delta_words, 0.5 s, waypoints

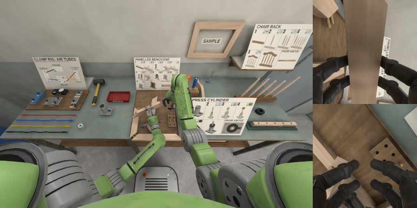R 92 640 449, -14 99 5, 75 14 -65, 16, tips 19 -16 146, 18 16 147, -18 16 147, -18 -16 147. L -56 661 430, -29 8 95, -10 -99 5, 37, tips 19 25 146, 18 -28 146, -18 -27 146, -18 25 145. Base. Head 0 54. Camera 779, 0 81 58, 100 0 0

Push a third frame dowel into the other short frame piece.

R right 26 down 61 near 63 tipaway 14 cw 6 tipright 24t500500500i500500500m500500500r500500500 L right 6 up 45 away 53 tipaway 4 cw 8 tipleft 36 close 15t500465483i500550472m500550472r501453472 B500500500 E500500
